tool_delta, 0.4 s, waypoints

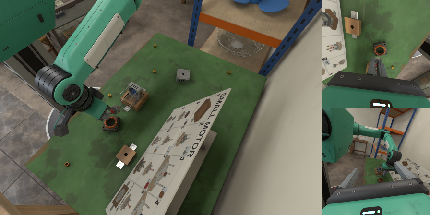R -469 288 142, 65 7 75, 70 -42 -57, 110. L -190 500 259, 16 98 15, -86 6 50, 7. Base. Camera 617, 0 87 50, 100 0 0

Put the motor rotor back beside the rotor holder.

R500500500500500500500 L518463475500548489493 B500500500
